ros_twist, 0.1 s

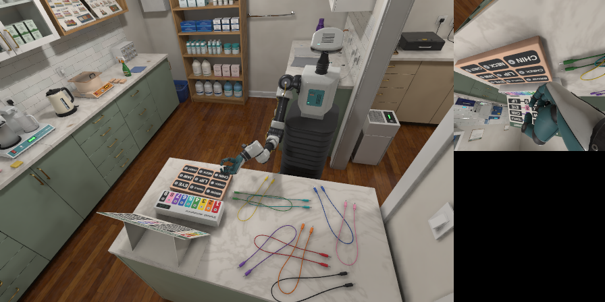R 631 -393 1034, 59 -77 23, 43 7 -90, 5, tips 17 32 107, 18 61 108, 6 44 74, -10 40 66, -21 39 60. Base. Camera 1317 47 1898, -64 -36 -68, -41 91 -9

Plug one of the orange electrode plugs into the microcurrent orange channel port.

twist: {linear: {x: -0.020, y: 0.012, z: 0.016}, angular: {x: -0.03, y: -0.04, z: 0.00}}
gripper: {position: 0.005}
thumb: {thumb_x: 0.000, thumb_y: 0.000, thumb_z: 0.000}
index: {index_x: 0.000, index_y: 0.000, index_z: 0.000}
middle: {middle_x: 0.000, middle_y: 0.000, middle_z: 0.000}
ring: {ring_x: 0.000, ring_y: 0.000, ring_z: 0.000}
little: {little_x: 0.000, little_y: 0.000, little_z: 0.000}
cmd_vel: {linear: {x: 0.090, y: -0.085}, angular: {z: 0.31}}
